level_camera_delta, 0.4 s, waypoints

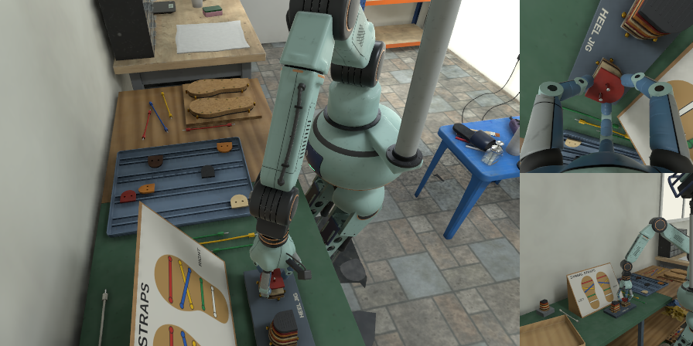R 29 734 427, 0 100 -2, -98 0 -21, 46, tips 0 -29 146, 27 16 147, -27 16 146. Base. Camera 797, 0 69 73, 100 0 0

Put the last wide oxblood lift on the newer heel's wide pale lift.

R500516500501500500486t500510497i487492495m513493495 B500500500
